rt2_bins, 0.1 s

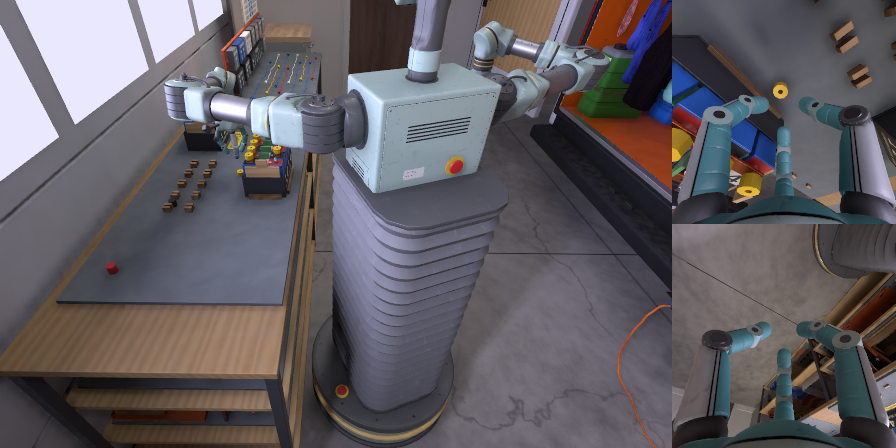R 328 -421 231, 0 0 -100, 33 94 0, 34, tips 0 -25 146, 22 12 147, -22 12 147. L 556 374 112, 0 0 -100, 48 88 0, 40, tips 0 28 146, 24 -14 147, -24 -14 147. Base. Camera -640 439 729, 72 -27 -64, -35 -94 1

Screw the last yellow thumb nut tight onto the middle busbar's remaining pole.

0 128 128 128 128 128 128 193 128 128 128 128 128 128 128 128 128 128 128 123 128 128 128 183 128 128 128 128 128 128 128 128 128 128 128 128
